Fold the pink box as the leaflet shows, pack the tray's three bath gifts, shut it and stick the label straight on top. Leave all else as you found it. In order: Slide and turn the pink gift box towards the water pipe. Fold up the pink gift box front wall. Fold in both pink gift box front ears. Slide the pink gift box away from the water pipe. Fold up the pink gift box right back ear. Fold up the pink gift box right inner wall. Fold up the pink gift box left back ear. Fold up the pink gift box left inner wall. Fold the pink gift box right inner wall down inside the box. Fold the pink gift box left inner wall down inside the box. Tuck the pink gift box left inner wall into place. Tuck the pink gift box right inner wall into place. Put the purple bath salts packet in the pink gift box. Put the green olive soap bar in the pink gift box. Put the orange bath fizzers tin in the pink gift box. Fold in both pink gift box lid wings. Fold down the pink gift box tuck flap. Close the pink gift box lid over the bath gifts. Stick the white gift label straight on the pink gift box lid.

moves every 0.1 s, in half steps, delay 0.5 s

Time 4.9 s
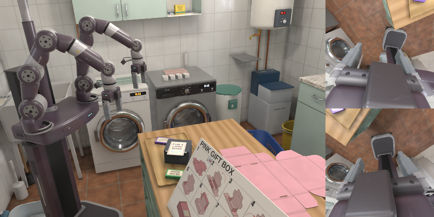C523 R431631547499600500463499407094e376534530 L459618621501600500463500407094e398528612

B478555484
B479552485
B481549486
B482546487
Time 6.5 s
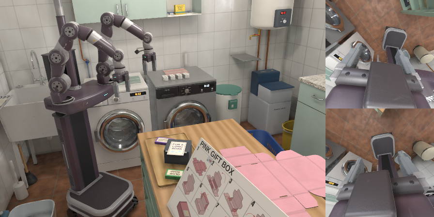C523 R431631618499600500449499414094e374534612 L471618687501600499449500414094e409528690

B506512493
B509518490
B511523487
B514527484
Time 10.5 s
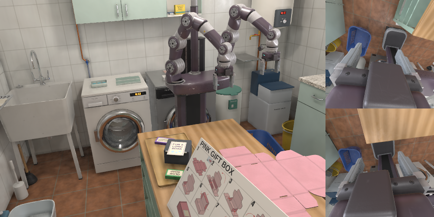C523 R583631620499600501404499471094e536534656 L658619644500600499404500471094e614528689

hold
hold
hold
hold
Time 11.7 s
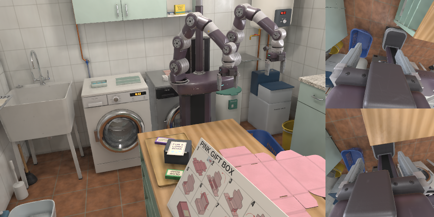C523 R587631618499600501404499474094e543535654 L663618640500600499404500474094e622528686

hold
hold
hold
hold
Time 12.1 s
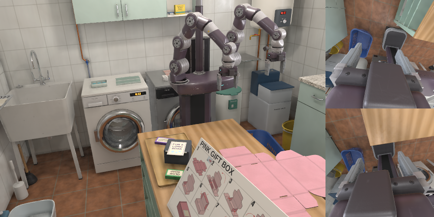C523 R587631618499600501404499474094e543535654 L663618640500600499404500474094e622528686

hold
B506496499
B519489496
B532481493
B539477492
B537478492
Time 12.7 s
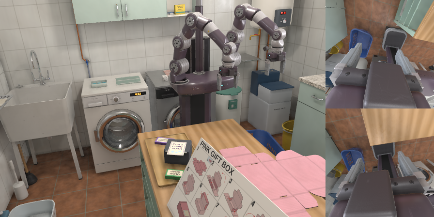C523 R587631618499600501404499474094e543535654 L663618640500600499404500474094e622528686

B527485494
B512494498
hold
hold
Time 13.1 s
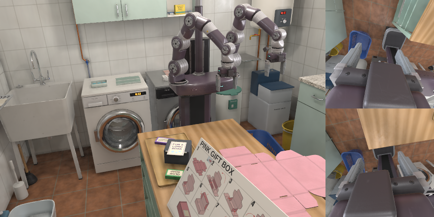C523 R583630609499600500403499475094e540534647 L660618630500600499403500475094e620528678

hold
hold
hold
hold
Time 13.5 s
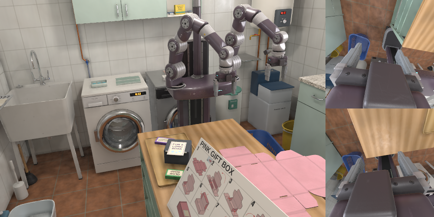C523 R578631595500600501403500476094e535534635 L655619616500600500403500476094e616528664

hold
hold
hold
R498502493498500500495
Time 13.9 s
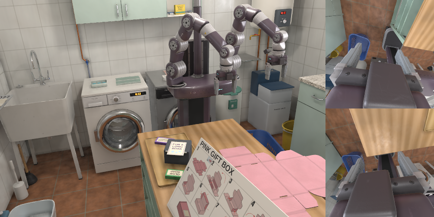C523 R579631597499600500403499476094e536535635 L656618618500600499403500476094e616528664

R500520457494500499500
R503538418488500497494
R506552392484500496500
R506556382483500496494
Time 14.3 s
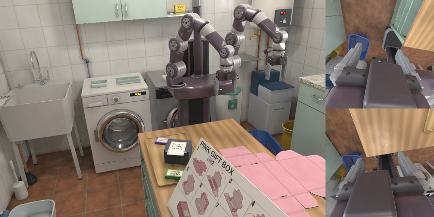C523 R579631597499600500403499476094e536534635 L656618618500600499403500476094e616528664

R505556378481500495500
R503556377481500495494
R503556377481500495500
R505556378479500495500
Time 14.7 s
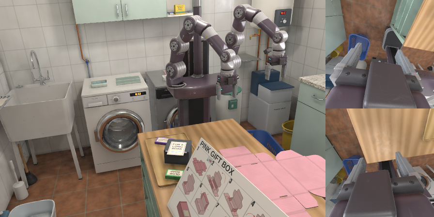C523 R580636586500600495403499476083e539537630 L656618618500600499403500476094e616528664

R505556378479500493500
R505554378479500493500
R505552380481500495500
R505550386481500495500
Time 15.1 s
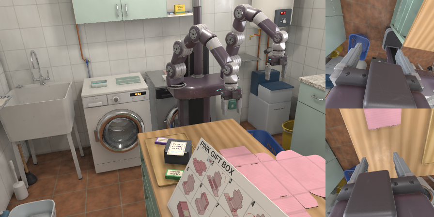C523 R581649561503599484403499476071e545548615 L656618618500600499403500476094e616528664

R503544402483500496500
R502534422484500496500
R501516455
R500504484
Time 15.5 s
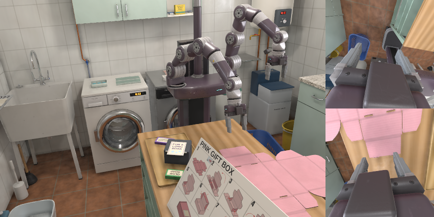C523 R583661535507596472403500477071e548563601 L656618618500600499403500476094e616528664

hold
hold
hold
hold
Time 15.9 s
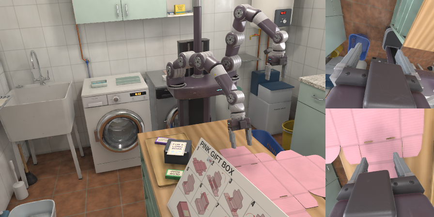C523 R584670516509593463403500477071e549580591 L656618617500600499403500476094e616528664

R498496501
hold
hold
hold
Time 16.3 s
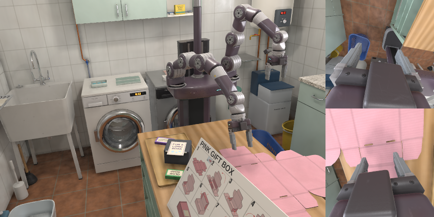C523 R584670516509592462403500477071e549582590 L656618618500600499403500476094e616528664

R496530509
R492558515
R492566515500498500500
R495550511
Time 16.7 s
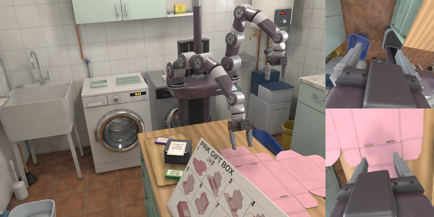C523 R584670515509592462403500477071e549581590 L656618618500600499403500476094e616528664

R496534509
R497518505
R497510503
R498506501
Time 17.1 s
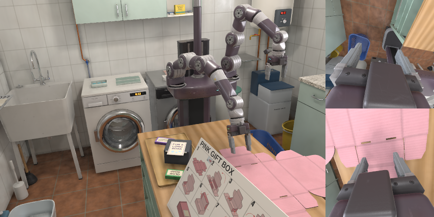C523 R583678517509592462403500476071e550584589 L656618618500600499403500476094e616528664

R498508501
R498512501
hold
hold
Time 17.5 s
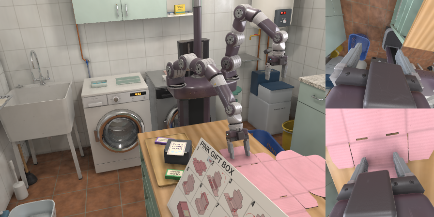C523 R583684518509592462403500476071e550589589 L656618618500600499403500476094e616528664

R496512517504500501500
R491512537508500502500
R488514557514500503500
R485514570519500505500
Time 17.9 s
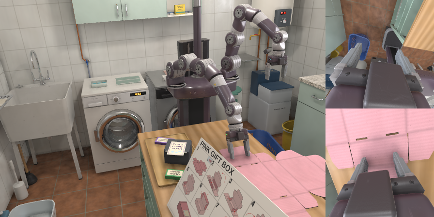C523 R583684518509592462403500476071e550589589 L656618618500600499403500476094e616528664

R483516578523500506500
R482516582524500504500
R479516587527502507500
R477518593529502507500
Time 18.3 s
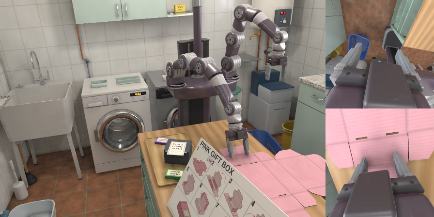C523 R582684522509593464403500476071e550587589 L656619617500600499403500476094e616528664

R478518598530500505500
R479518602530500505500
R477518603525500506500
R477518603518500502500
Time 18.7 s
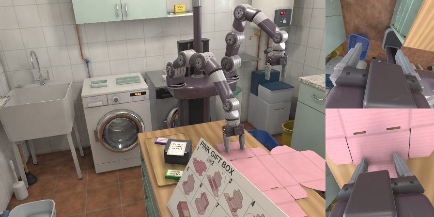C523 R580685536506597476403500475071e550581592 L656618618500600499403500476094e616528664

R476518605512500501500
R476518607
R477518603
R477518602
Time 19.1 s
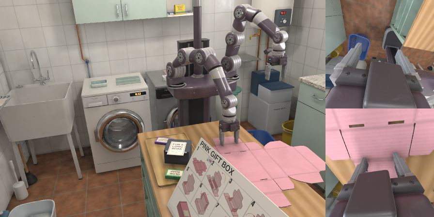C523 R577685552502600491403500476071e551576595 L656618618500600499403500476094e616528664

R477518595506502499500
R478518591508502500500
R480518582512502501500
R481518578514502501500
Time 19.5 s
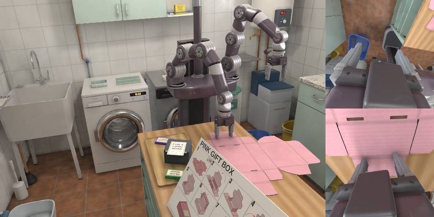C523 R574685570500600498403500475071e551569602 L656618618500600499403500476094e616528664

R483518568516502502500
R485516560516500502500
R487518544
hold
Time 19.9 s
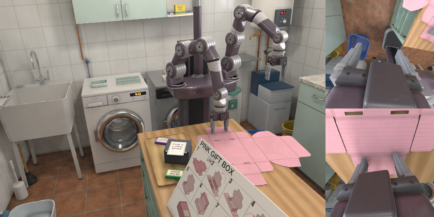C523 R570685589500600500403500476071e552564609 L656618618500600499403500476094e616528664

hold
hold
R489482510508500502497 L476516465497512497483
R486448497506496501500 L452536427493524496463
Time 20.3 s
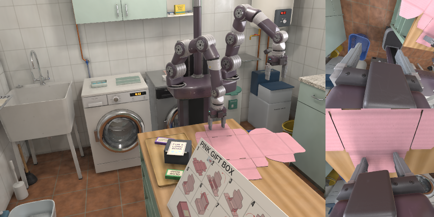C523 R568685599499600505403500475071e553562612 L656618618500600499403500476094e616528664

R482436448496482499484 L437546402491532496500
R470450410492468500467 L435548396491534496480
R465464389489462502500 L433552393491536496500
R465468382487460501483 L433554393489536495480
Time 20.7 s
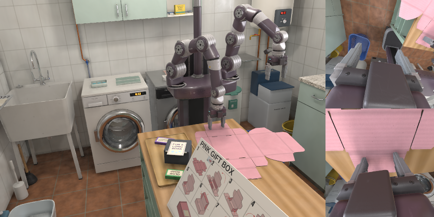C523 R568685600498600506403499475070e553561613 L656619617500600499403500477092e616528664

R465468382485458501500 L433552393489534495500
R465468382484458500482 L433550395488534497483
R467468383483458502500 L433552395488536497500
R466470385485458503500 L433554393486536497500
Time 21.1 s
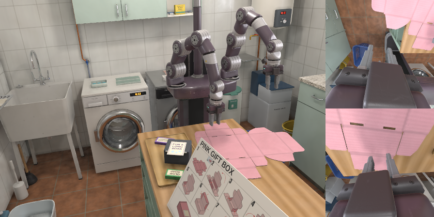C523 R564674589497600503408499461035e547555613 L644629597503600494400503499037e617531654

R467468383485458501500 L434552391487536495500
R465468382484458500500 L433552393489536495500
R466468387484460500500 L433552395489536495500
R468470393485462503500 L434550398488534497500
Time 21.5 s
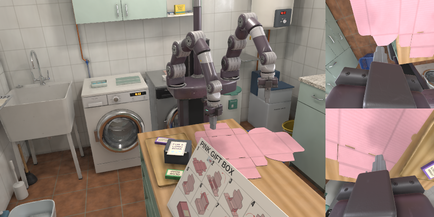C523 R557669564498600494423495436000e539555606 L630640574504599487403507524000e615538637

R474472405487466501500 L444544410490530498500
R480476423487472501500 L454536427490524498500
R488484456492484500500 L473520458492514498500
hold
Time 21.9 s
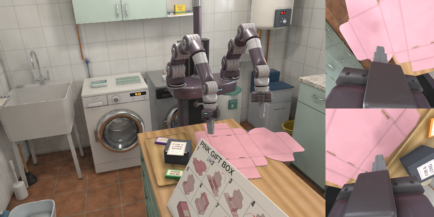C523 R550663540502599484446487417000e533558599 L616651552503598480413512547000e611550621

L500498500
R501496502
hold
R500506500 L500504502
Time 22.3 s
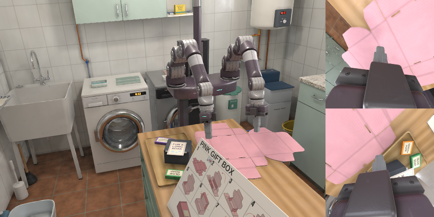C523 R545658522506597477466481408000e528563592 L605660534501597474423517562000e605565609

R500538502502500500500 L498530508502502500500
R501572506 L495558513504502501500
R501592506504500501500 L494574515504502501500
R501592506504500501500 L495572513504500501500
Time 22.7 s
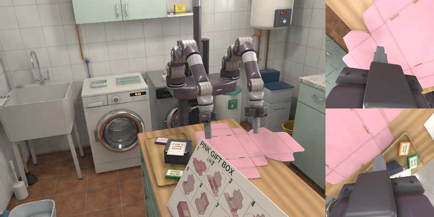C523 R545658521506597477466480408000e528563591 L605660534501596473424518562000e605567608

R501578506 L495562513504500501500
R501558506501500502500 L495548511
R499534504 L496528507
R499518504 L499516506500500500500
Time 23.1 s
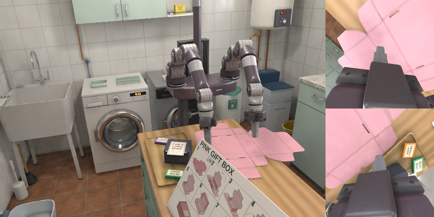C523 R545668521506597478466481408000e529568589 L604669535500597475424516563000e605570606

R500508502 L500508502
R501506502 L501506502
R501508502 L501506502
R501510502 L500506502
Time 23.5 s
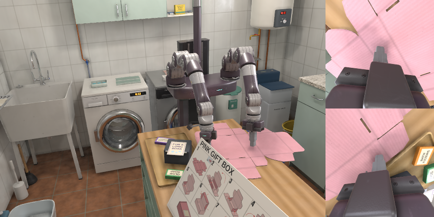C523 R545684522504598481467483407000e530579584 L603681537499597477424515564000e604578603

L500504500
hold
hold
R501508502500500498500 L500504500
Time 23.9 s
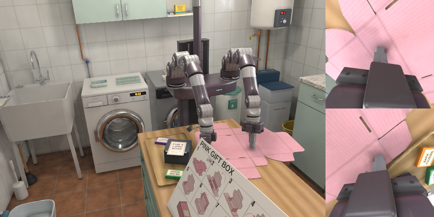C523 R545685522504598480467483407000e530581584 L603683537500597477424515564000e604580602

L500506500
L500506500
hold
hold
R502510517504508499500 L506508501499508498500
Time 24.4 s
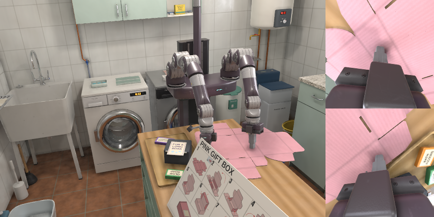C523 R545685522504598480467483407000e530582583 L603684537500597477424515564000e604581602

R505512532509514498500 L512510501499514496500
R509514549513520499500 L518510502501518496500
R512514561516522500500 L519510505501522496500
R514516569521526499500 L521512505499526494500
R517516576521528499500 L521512505500528492500
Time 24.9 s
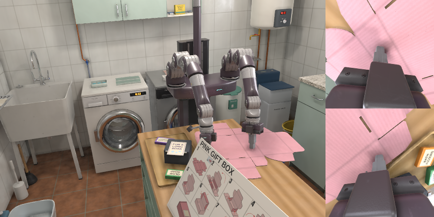C523 R545685522504598480466483408000e530582583 L603684537500597477425515564000e604581602

R519516581520530501500 L521512507502528492500
R521518583518532502500 L521512507502530492500
R524516586514534501500 L518512509502534492500
R527516591508536500500 L517512508502536492500
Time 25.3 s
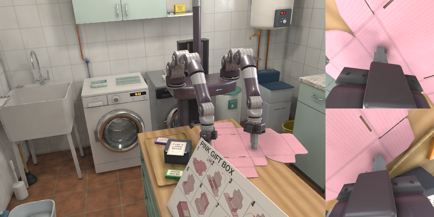C523 R546685530502599487453489412000e532579585 L606684537500597477435517574000e606581602

R529516593504538499500 L512510509502536492500
R531516594504538499500 L506510510502536492500
R531516594504538499500 L500512510504536493500
R531516594504540499500 L493512511504538493500
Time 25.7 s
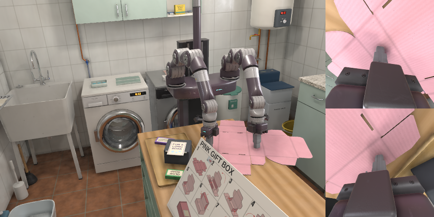C523 R550685544500600497435498424000e535576588 L610684538501597478454520586000e607581602

R529516591505540497500 L487512511503538495500
R531516586504540499500 L483510510503538495500
R532516582506540501500 L479512511503538495500
R530516579506538501500e540500522 L477512511503536495500e492506500
